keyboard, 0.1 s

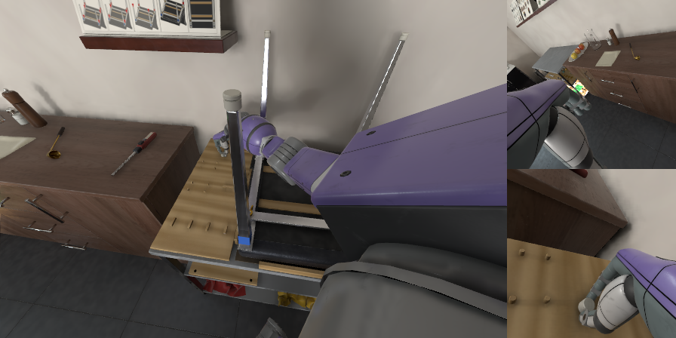R -143 509 614, 0 100 0, -77 0 64, 5, tips 15 33 124, 16 62 126, 7 44 66, -10 41 58. L -520 -59 -177, 0 100 0, 77 0 -64, 96, tips 15 12 123, 21 -106 124, 4 -106 125, -13 -107 122. Base. Head -50 45. Camera 533, 0 71 71, 100 0 0

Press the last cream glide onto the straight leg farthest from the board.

R> d1 r7 s1 x5
